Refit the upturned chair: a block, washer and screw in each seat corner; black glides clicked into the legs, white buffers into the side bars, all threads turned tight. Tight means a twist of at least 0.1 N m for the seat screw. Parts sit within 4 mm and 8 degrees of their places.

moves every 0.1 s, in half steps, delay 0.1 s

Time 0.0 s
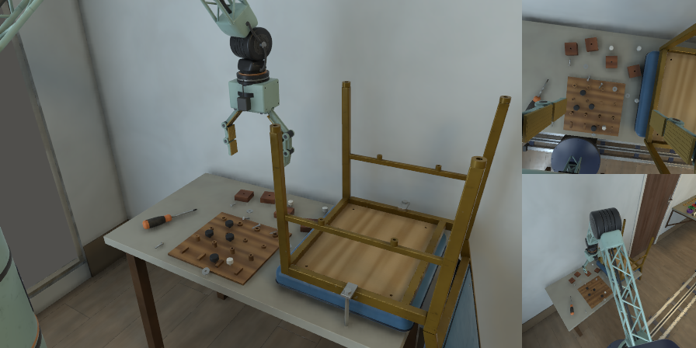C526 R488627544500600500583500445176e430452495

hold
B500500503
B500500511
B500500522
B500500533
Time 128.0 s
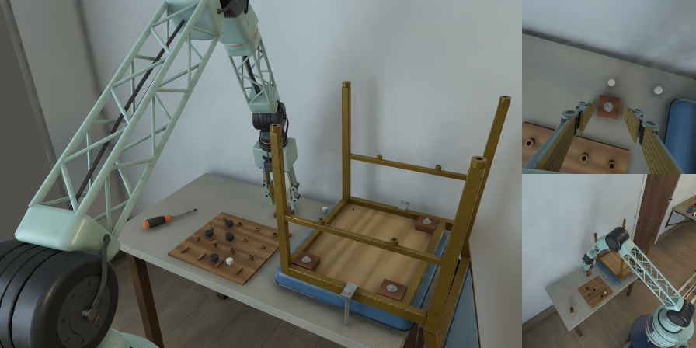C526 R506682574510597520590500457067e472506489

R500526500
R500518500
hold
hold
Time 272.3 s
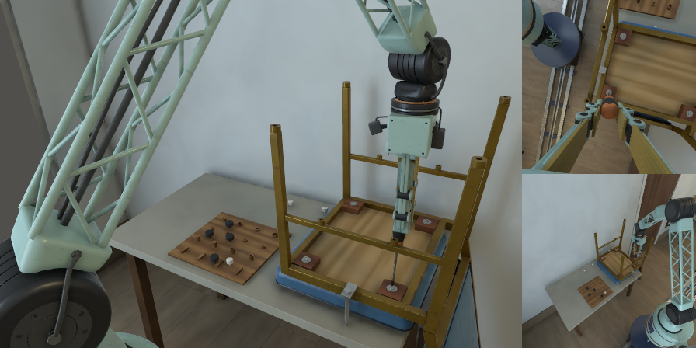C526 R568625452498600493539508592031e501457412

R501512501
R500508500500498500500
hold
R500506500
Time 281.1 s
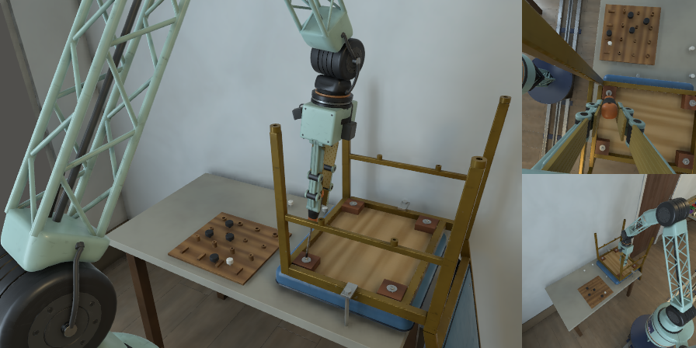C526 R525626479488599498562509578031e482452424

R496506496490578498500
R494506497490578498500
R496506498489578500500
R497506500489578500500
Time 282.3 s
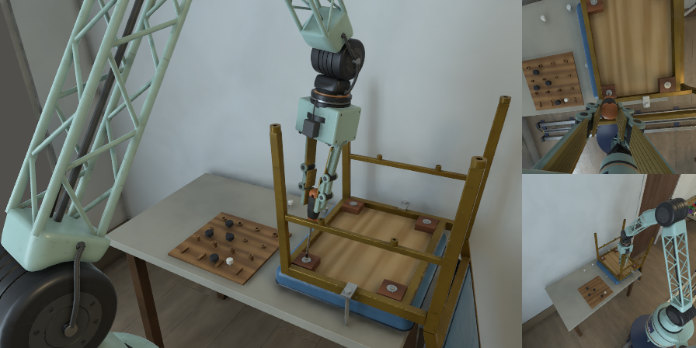C526 R522626479485599497558506419031e483453425

R498508504489582500500
R498508504489582500500
R498508504489582500500
R498508504487582498500
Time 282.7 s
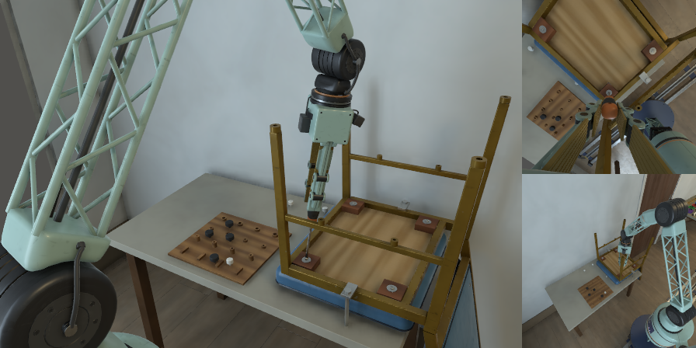C526 R522626480484599498500498400031e483453425

R501508504489582500500
R501508504489582500500
R503508503489582500500
R501508504487582498500
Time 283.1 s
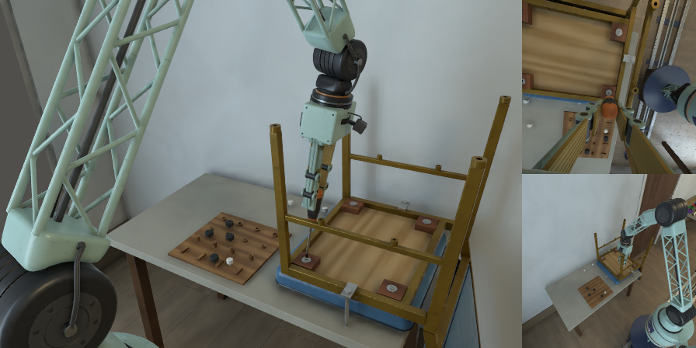C526 R522626481483599499448490415031e483454425

R503508503489582500500
R504508502490582498500
R503508500490582498500
R504508502490580498500
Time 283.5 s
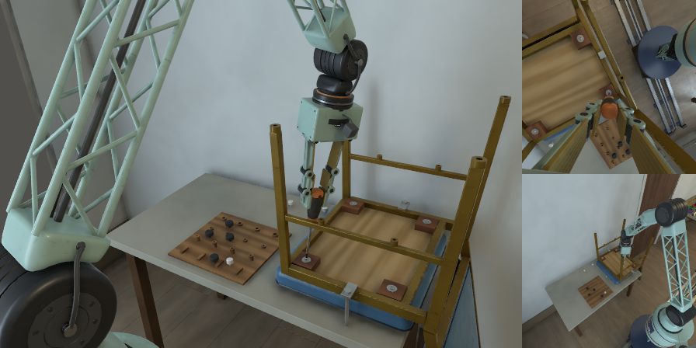C526 R523626482484599500406485470031e484454425

R504508502489578500500
R506508500489578500500
R504508499490570498500
R501508499496542498500
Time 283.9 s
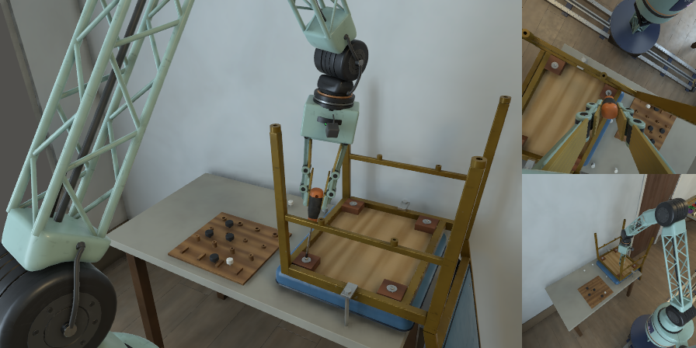C526 R524626482485599501405485529031e484454425

R500508500499514499500
hold
hold
R499500499
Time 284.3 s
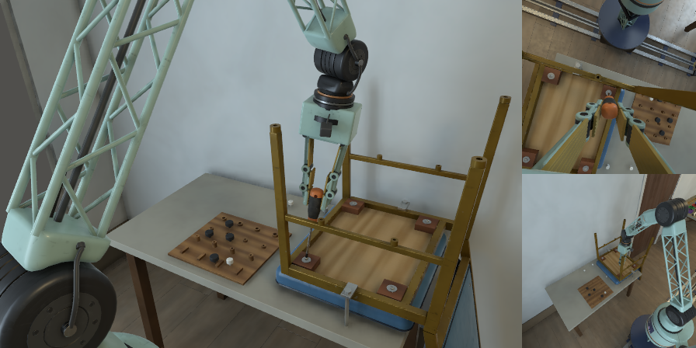C526 R524626482485599501409486540031e484453425

R499494499501498499500
R499492499503486500500
R500492500503472500500
R499496501504458502500
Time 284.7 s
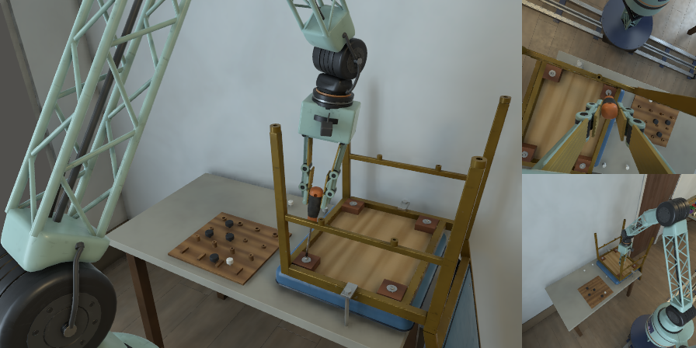C526 R524625482486599501407486533031e483453424

R496498501507446502500
R497500500510434502500
R496498498510426502500
R496498498511424500500
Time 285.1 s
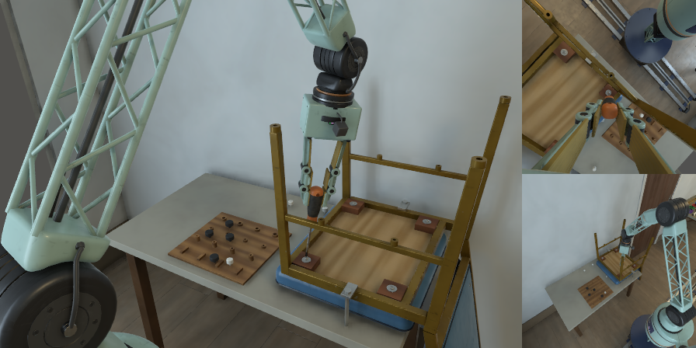C526 R523625482485599501402485488031e483453424

R496500498511422500500
R496500498510422502500
R496500498510422502500
R497498497510422502500
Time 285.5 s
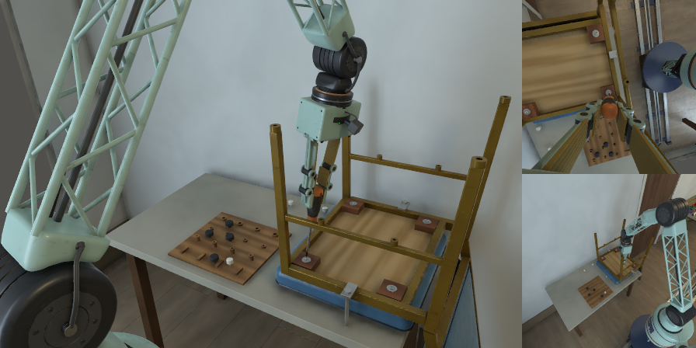C526 R523625482484599499426487434031e483453424

R499498496511422500500
R499500496511420500500
R499500496511418500500
R499500496510418502500
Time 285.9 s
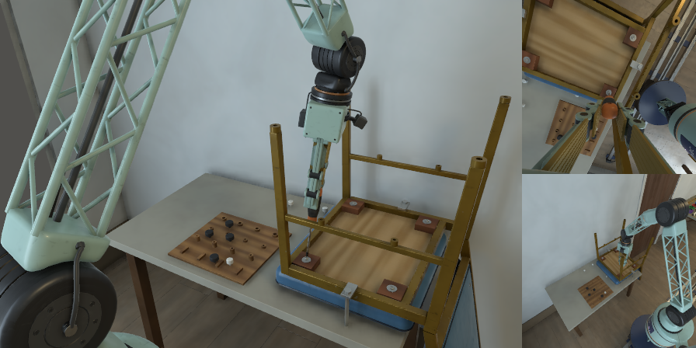C526 R522624481484599498478495403031e482453424

R500500494510418502500
R502500496513416502500
R502500496513418502500
R502500496511418500500
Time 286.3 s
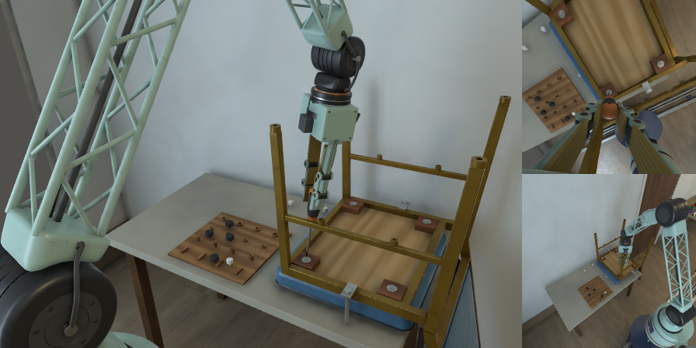C526 R522624480484599497540504409031e482453424

R503500497511420500500
R503498497511422500500
R503500497511422500500
R504500499511420500500
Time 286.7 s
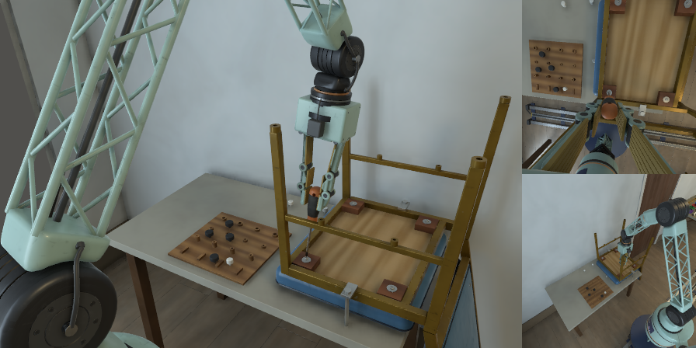C526 R523625479486599497585511449031e482452424

R504500499510422499500
R504500499508422500500
R504500499511422500500
R506500500511420500500
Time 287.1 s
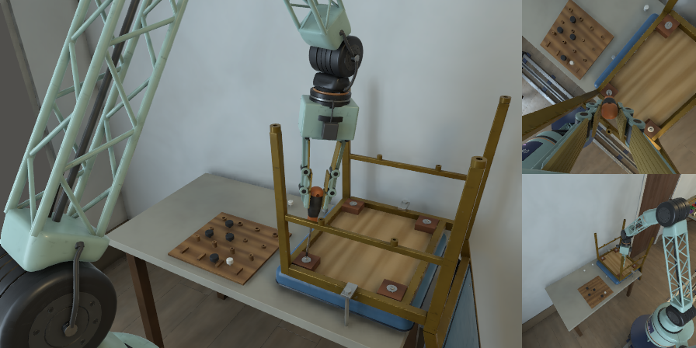C526 R524625479488599496599513508031e482452424

R504500502511422500500
R503500503511422500500
R503500503510422502500
R503500503511422500500
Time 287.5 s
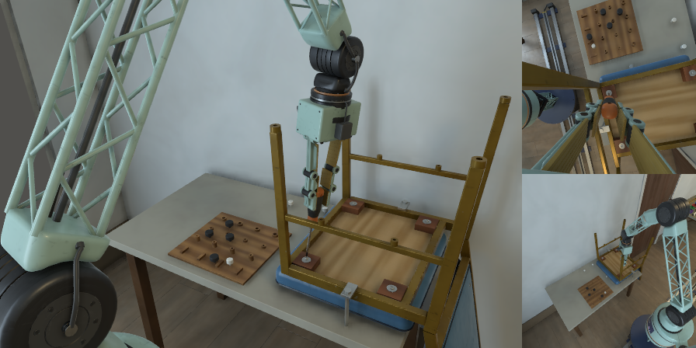C526 R525625479488599498576510564031e482452424

R503502503511422500500
R503502503511426500500
R503508503507450502500
R500512500
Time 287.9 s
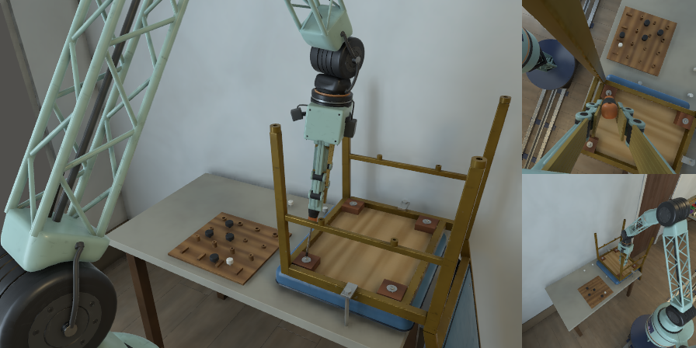C526 R525625480489599499531504595031e482452423

R499510499497518500500
R497506497494546500500
R497506497492564500500
R497506497489574500500
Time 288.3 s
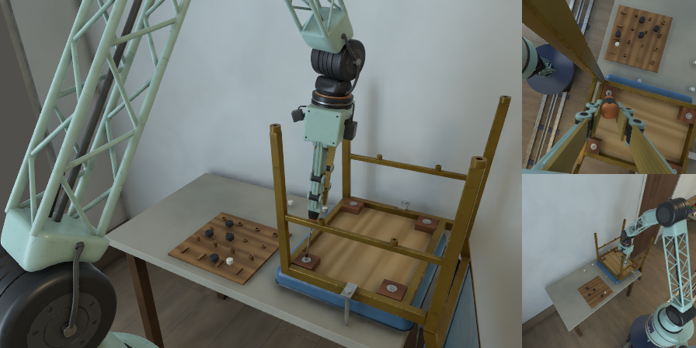C526 R525626479488599499548507588031e483453424

R497506497489578500500
R497506497489580500500
R494506497490580498500
R494506497489580497500
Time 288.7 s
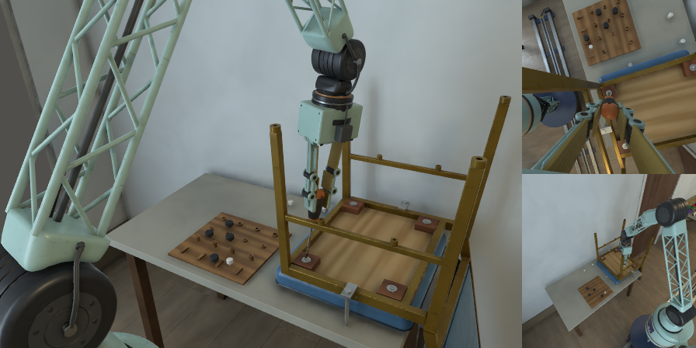C526 R525626479487599497588512546031e483453424

R494506500487580498500
R497506500489582500500
R494506500490582498500
R494506500489582497500
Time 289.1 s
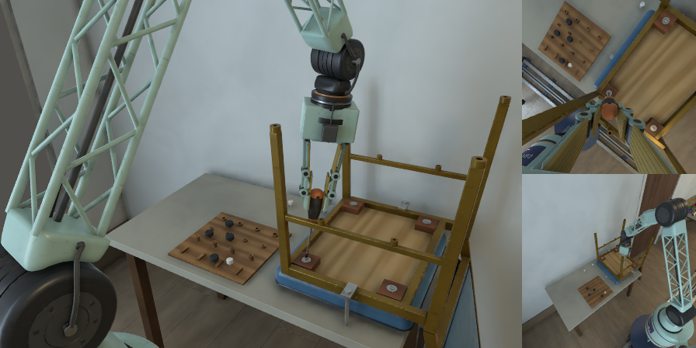C526 R523626479486599497598513487031e483453425

R494506503487582498500
R497506503489584500500
R496506501489584500500
R496506504487582498500
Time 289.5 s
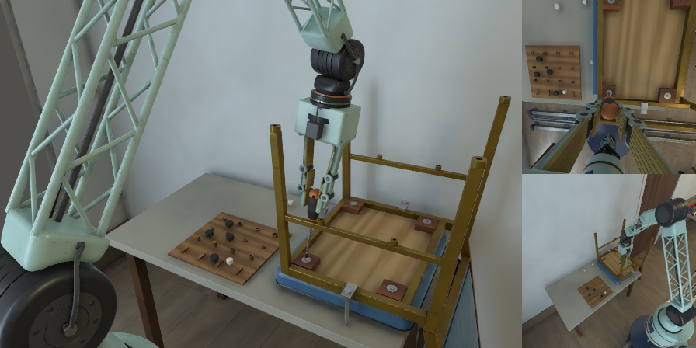C526 R523626479485599497572509431031e483453425

R496506504487582498500
R498506504487582498500
R498506504489584500500
R498508504489584500500
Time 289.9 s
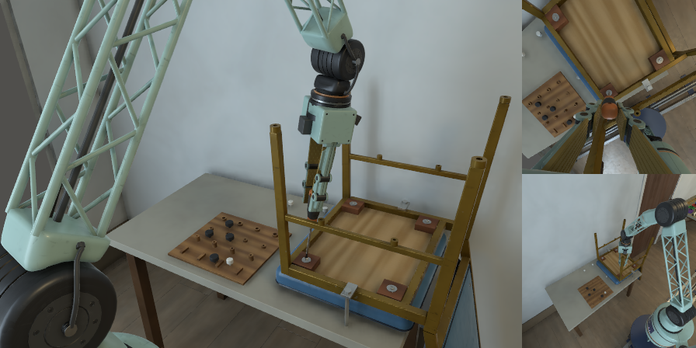C526 R522626480484599497518500402031e483453425

R498508504487582498500
R500508506487582498500
R501508504489584500500
R503508503489584500500
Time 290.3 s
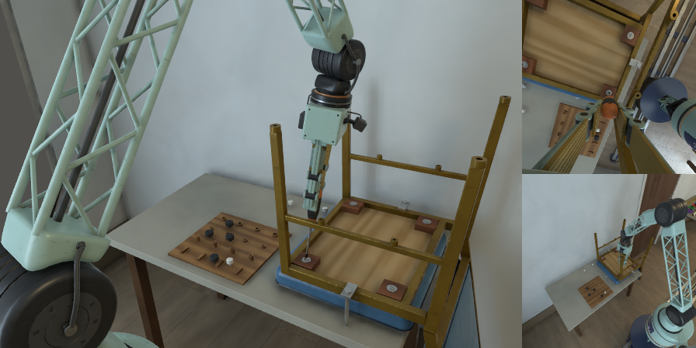C526 R522626481484599498458491410031e483454425

R503508503489584500500
R501508504487582498500
R501508501489582497500
R504508502490582498500
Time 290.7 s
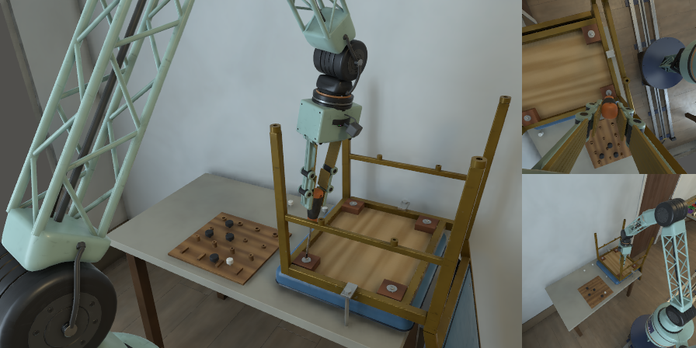C526 R523626482484599500413486452031e484454425

R504508502489582500500
R504508502489580500500
R503508500490580498500
R504508499490576498500
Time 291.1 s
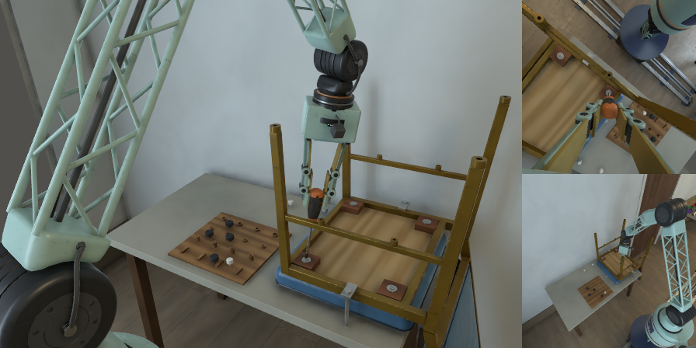C526 R524626482485599501402485512031e484454425

R503508500494550500500
hold
hold
R500506500500502500500
